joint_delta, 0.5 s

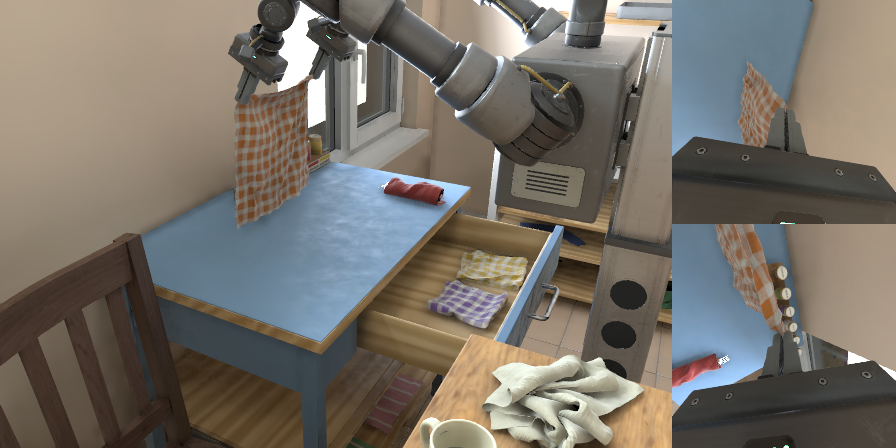R joints 127 5 -115 76 -68 13 71, 674 -79 1103, 50 0 -87, 87 1 50, 2. L joints 128 23 -116 86 -68 9 64, 672 215 1103, 50 0 -87, 87 1 50, 2. Torso joints 650. Base. Camera -115 1179 1385, 46 -78 -43, -87 -50 -1

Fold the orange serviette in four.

R461496482460545437478503 L457491490457549438468504 B500500500
